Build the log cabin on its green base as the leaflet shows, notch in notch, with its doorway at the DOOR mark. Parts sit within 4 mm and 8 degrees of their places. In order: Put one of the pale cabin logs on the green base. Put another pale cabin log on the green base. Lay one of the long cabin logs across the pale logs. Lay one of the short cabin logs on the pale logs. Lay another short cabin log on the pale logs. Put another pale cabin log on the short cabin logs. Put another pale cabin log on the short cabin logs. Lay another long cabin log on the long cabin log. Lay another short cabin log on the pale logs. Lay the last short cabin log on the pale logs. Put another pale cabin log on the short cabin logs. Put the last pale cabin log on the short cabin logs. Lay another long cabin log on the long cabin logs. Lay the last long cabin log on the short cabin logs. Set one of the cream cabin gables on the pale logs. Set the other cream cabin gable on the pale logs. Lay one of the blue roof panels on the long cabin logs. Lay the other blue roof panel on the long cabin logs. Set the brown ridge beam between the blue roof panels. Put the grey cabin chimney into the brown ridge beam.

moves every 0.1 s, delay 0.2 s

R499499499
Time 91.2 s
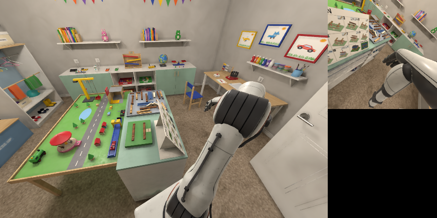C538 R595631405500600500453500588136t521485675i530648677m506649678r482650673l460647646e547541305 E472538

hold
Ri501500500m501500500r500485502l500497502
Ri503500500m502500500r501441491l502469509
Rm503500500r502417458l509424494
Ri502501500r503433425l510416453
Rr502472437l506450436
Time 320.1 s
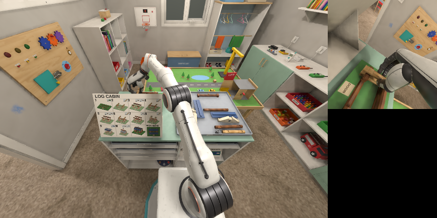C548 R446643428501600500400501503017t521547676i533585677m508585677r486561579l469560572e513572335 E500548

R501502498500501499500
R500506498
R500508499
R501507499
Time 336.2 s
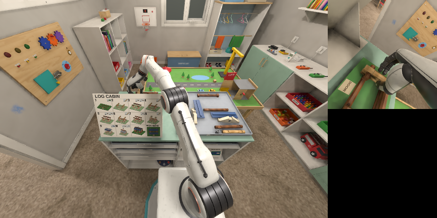C548 R446647428506600500400506501032t521539676i533593678m509593678r486558590l469556581e511575336 E500548

R501492499r500499502l500499502
R501481499i500501500
R508475497500502500500
R520476494500505500500
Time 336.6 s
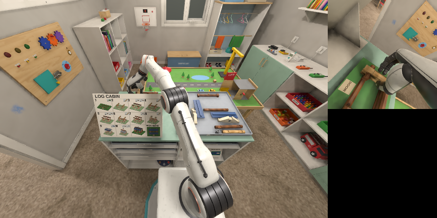C548 R446647428506600500400506501032t521539676i533593678m509593678r486558593l470556583e511575336 E500548

R534482492500509501500
R544491489500511501500
R550499488500512501500
R552502488500513500500
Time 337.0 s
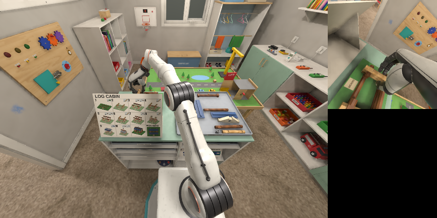C548 R454637426506600500401506509033t521539676i533594678m509593678r486557594l469555584e516564330 E500548

R552501488500514500500
R550501487500513500500
R551502487500513500500
R551502488500513500500
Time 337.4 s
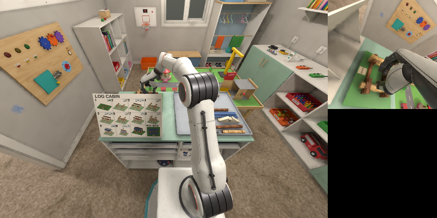C548 R476637421504600499404504529033t521539676i533594678m509593678r486557594l469555584e527548318 E500548

R551502488500513500500
R551502488500513499500
R551502488500513499500
R550502488500512500500
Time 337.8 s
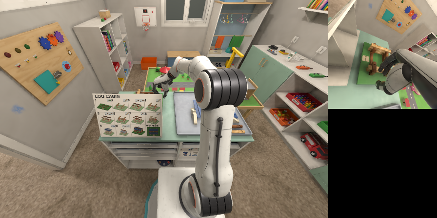C548 R498639416502600499412502548033t521539676i533594678m509593678r486557594l469555584e535540307 E500548

R550502487500512499500
R550502485499513499500
R550502484500513499500
R550502484500513499500
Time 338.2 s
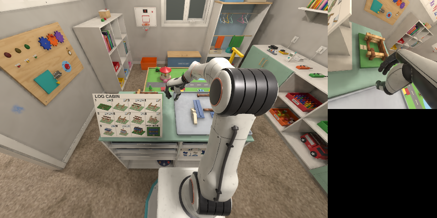C548 R520640410502600499424502565033t521539676i533594678m509593678r486557594l469555584e541535298 E500548

R550501483500513499500
R549501484500513500500
R549502483499513499500
R548503483499512499500
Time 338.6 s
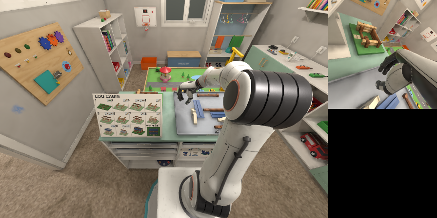C548 R542641403501600500439501579033t521539676i533594678m509593678r486557594l469555584e545532289 E500548

R550502483500512499500
R550502482500513499500
R549502482500513499500
R548502482500512499500
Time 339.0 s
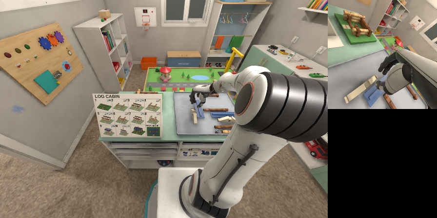C548 R561642397500600499453500589033t521539676i533594678m509593678r486557594l469555584e548531284 E500548

R549502482499512499500
R549502482499513499500
R550502482500513499500
R549502482500513499500
